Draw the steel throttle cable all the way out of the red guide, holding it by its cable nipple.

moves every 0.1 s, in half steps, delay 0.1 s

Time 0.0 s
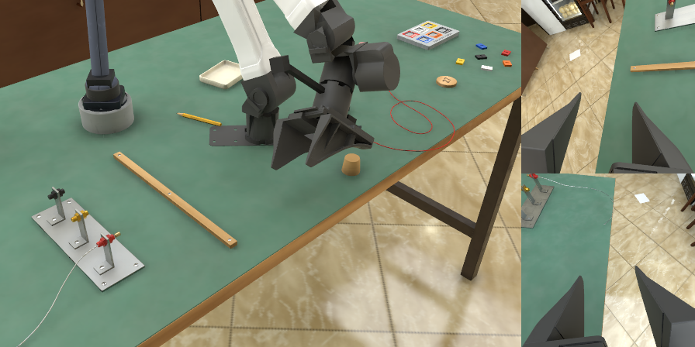C538 R344624410552566446443479420075 L517625424471555422434548558075

hold
L496500500502504496500
L489500499504512491500
L474500499510526478500
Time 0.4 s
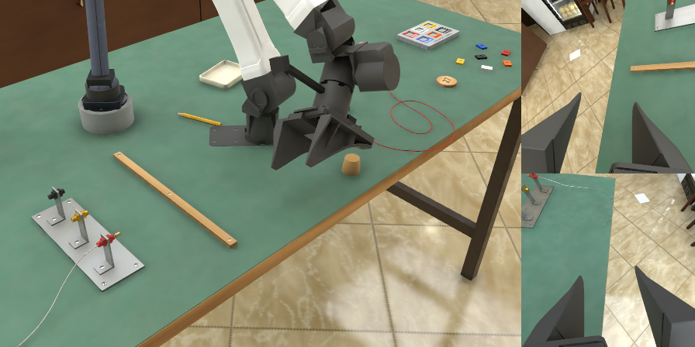C538 R344624410552566446443479420075 L517625424471555422435548558075

L455498497519546460500
L440498496523564442500
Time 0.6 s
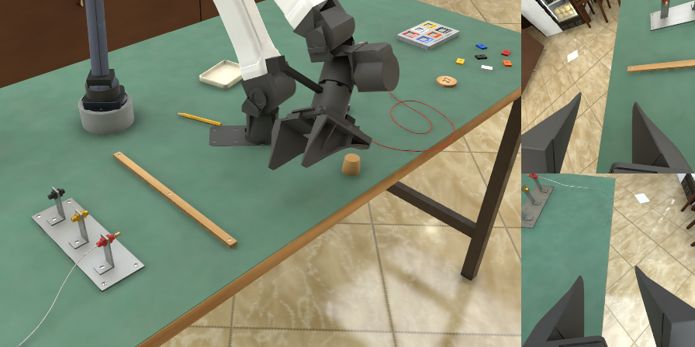C538 R344624410552566446443479420075 L514625424468557424440549563075

L430504498526578431494
L426512503526586422500
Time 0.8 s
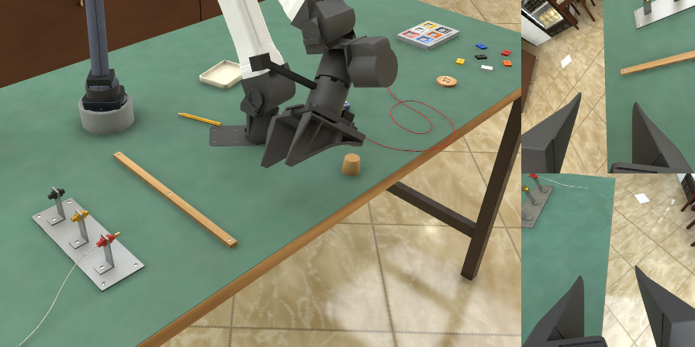C538 R344624410552566446444479420075 L509623422464564432458554573075

L426520507528590418493
L431520510523592414500
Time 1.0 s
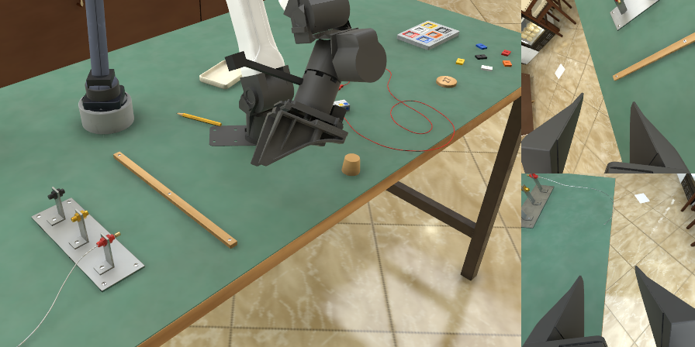C538 R344624410552566446444479420075 L502623421462573443485557581063

L438518506519594412495
L445516505514594409500
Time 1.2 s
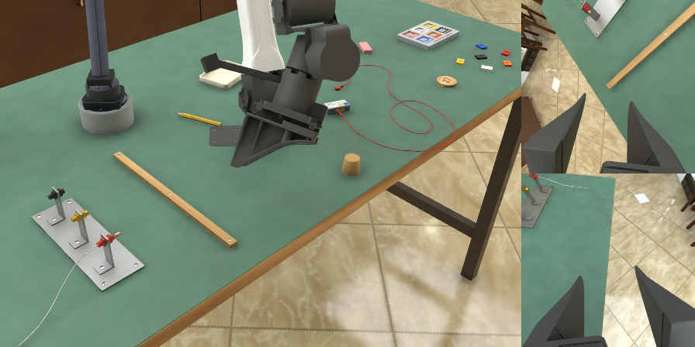C538 R344624410552566446443479420075 L495623420464581454516554583057

L449514505510596409494
L454512505505596410500
